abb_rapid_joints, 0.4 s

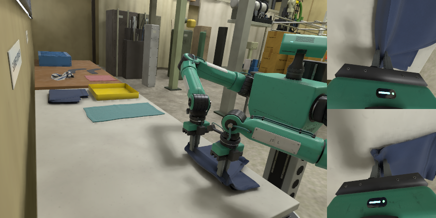R joints 108 20 -114 94 -73 69 -21, 593 -41 49, 0 5 -100, -100 3 0, 11. L joints 84 36 -82 97 87 -93 -33, 604 150 48, -1 -4 -100, -100 6 1, 11. Torso joints 520. Base. Camera 1168 634 513, -48 -82 -32, -87 48 9
T_ROB_R: MoveAbsJ [108.1,20.3,-114.4,94.2,-72.8,68.7,-20.8], vmax, fine, tool0;
T_ROB_R: g_MoveTo 11.4;
T_ROB_L: MoveAbsJ [83.7,36.2,-81.5,97.3,87.0,-93.3,-32.7], vmax, fine, tool0;
T_ROB_L: g_MoveTo 11.2;
Set_torso [520.1];
Set_base [0.0,0.0,0.0];

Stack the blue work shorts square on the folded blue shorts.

T_ROB_R: MoveAbsJ [111.9,20.9,-113.0,95.1,-69.5,71.4,-21.0], vmax, fine, tool0;
T_ROB_R: g_MoveTo 6.7;
T_ROB_L: MoveAbsJ [86.9,36.3,-79.7,98.1,90.1,-96.7,-31.5], vmax, fine, tool0;
T_ROB_L: g_MoveTo 6.0;
